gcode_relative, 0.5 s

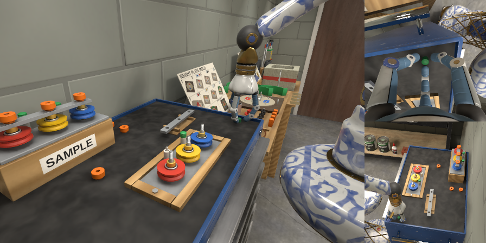R 392 -106 18, 0 0 -100, -77 64 0, 28, tips 0 -22 147, 19 11 147, -19 11 147. Base. Camera 234 569 295, 45 -79 -41, -87 -50 1

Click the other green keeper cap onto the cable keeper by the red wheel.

G91 G1 X0.0 Y0.0 Z0.0 A0.0 B0.0 C0.0 S14.3
M100 (thumb) 0.0 8.1 0.5
M100 (index) -6.4 -3.6 0.1
M100 (middle) 6.8 -3.9 0.1
